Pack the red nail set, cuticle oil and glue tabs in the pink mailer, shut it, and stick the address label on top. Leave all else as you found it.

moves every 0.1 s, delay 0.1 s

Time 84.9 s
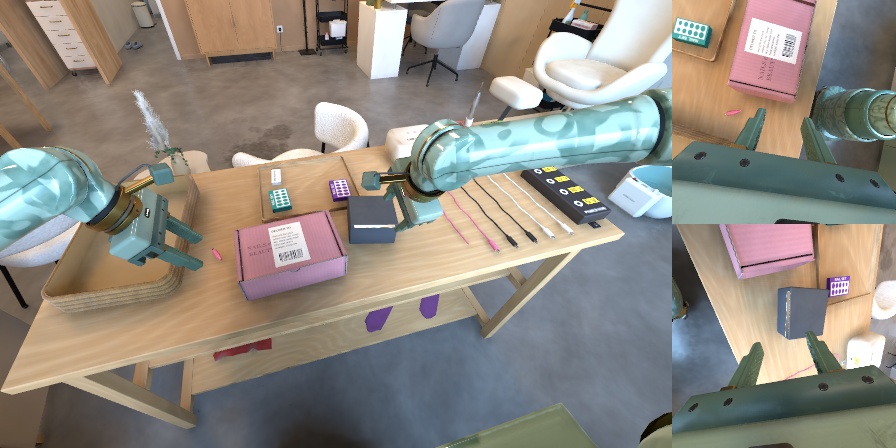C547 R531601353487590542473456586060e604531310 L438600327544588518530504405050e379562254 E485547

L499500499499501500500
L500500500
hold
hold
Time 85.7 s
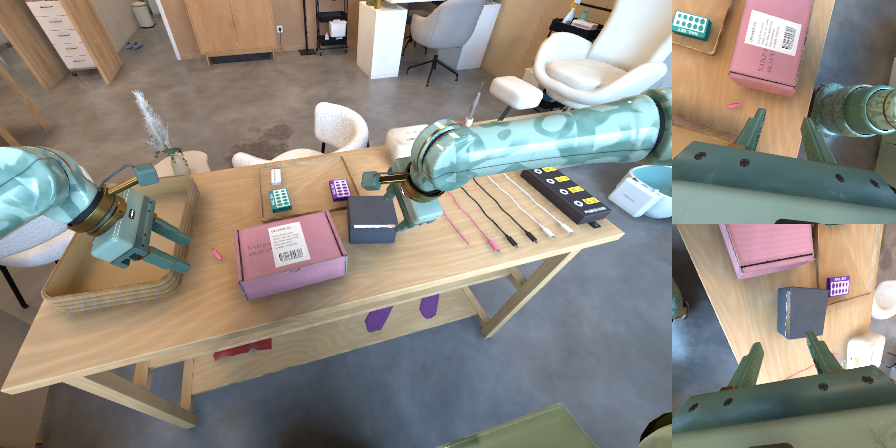C547 R531601353487590542473456586060e604531310 L435600326544588516530503405050e378562253 E485547

hold
hold
hold
hold
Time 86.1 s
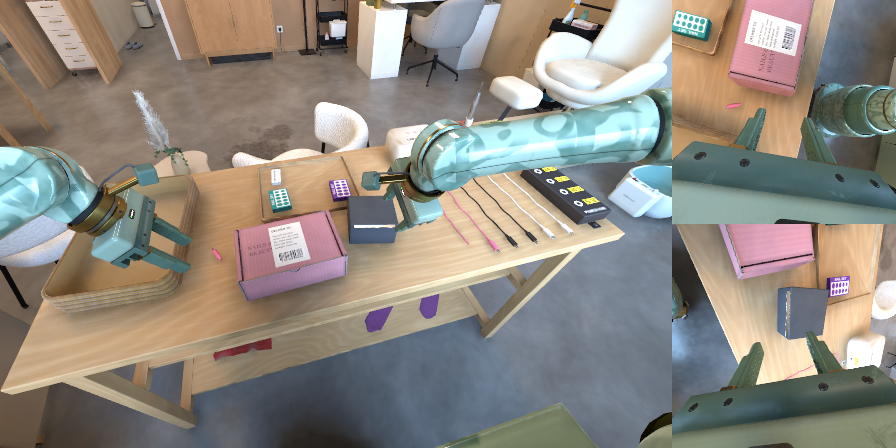C547 R531601353487590542473456586060e604531310 L435600326544588516530503405050e378561253 E485547

done
